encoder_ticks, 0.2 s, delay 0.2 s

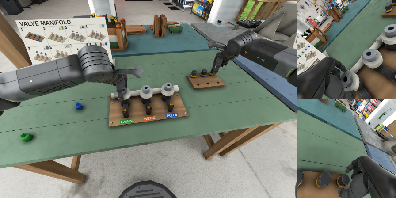R joints 107 50 -105 62 -105 57 -138, 674 -451 53, 0 0 -100, 92 -39 0, 27, tips 15 18 124, 15 76 125, 6 44 74, -10 40 66, -22 39 59. L joints 97 33 -80 113 59 -85 68, 505 59 84, -1 0 -100, -98 19 1, 35, tips 16 -12 124, 15 -79 125, 7 -45 63, -10 -43 56, -22 -41 51. Torso joints 209. Base. Head -6 41. Camera 139 -10 442, 66 -7 -75, -10 -100 1
3264,2617,856,2756,854,2693,479,27,15,18,124,15,76,125,6,44,74,-10,40,66,-22,39,59,3147,2422,1133,3328,2718,1082,2822,35,16,-12,124,15,-79,125,7,-45,63,-10,-43,56,-22,-41,51,209,0,0,2048,1983,2517

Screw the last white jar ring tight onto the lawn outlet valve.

3263,2617,856,2754,855,2693,478,27,15,18,124,15,76,125,6,44,74,-10,40,67,-21,40,59,3113,2490,1173,3255,2948,1300,2259,19,17,-28,122,16,-64,123,7,-44,63,-10,-43,55,-21,-41,51,209,0,0,2048,1983,2517
